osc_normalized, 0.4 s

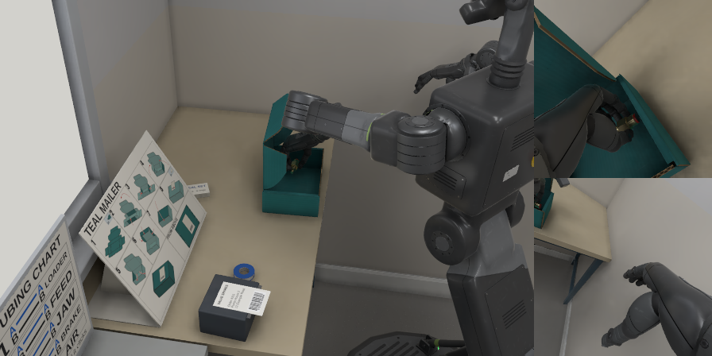R 407 -374 1012, 16 5 -99, 94 30 17, 96, tips 15 -12 123, 21 106 124, 4 107 125, -12 107 122, -28 104 103. L 555 72 862, 5 5 -100, -78 -62 -7, 18, tips 15 -30 124, 22 -63 125, 4 -63 125, -12 -58 121, -28 -61 109. Base. Camera -585 1074 1901, 64 -50 -59, -61 -79 1

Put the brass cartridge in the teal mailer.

[0.000, 0.000, 0.000, 0.000, 0.000, 0.000, -1.00, 0.000, 0.000, 0.000, 0.000, 0.000, 0.000, 0.000, 0.000, 0.000, 0.000, 0.000, 0.000, 0.000, 0.000, 0.000, -0.002, 0.002, -0.116, 0.000, 0.000, 0.000, 0.94, 0.000, 0.000, 0.000, 0.000, 0.000, 0.000, 0.000, 0.000, 0.000, 0.000, 0.000, 0.000, 0.000, 0.000, 0.000, 0.000, 0.000, 0.000]
